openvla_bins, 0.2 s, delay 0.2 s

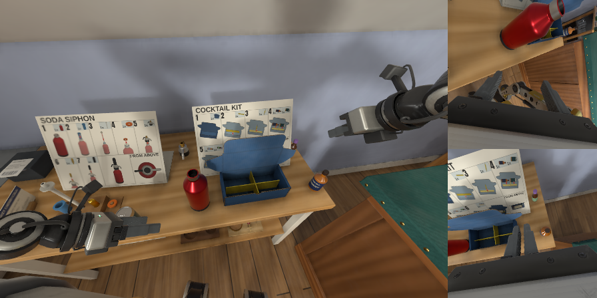R 302 -44 401, -9 16 98, 99 -11 11, 8. L -197 196 388, 68 26 68, 72 -12 -68, 76. Base. Camera 567, 0 -70 -72

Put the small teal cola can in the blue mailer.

128 128 128 128 128 128 21 91 127 132 143 106 159 177 128 128 128
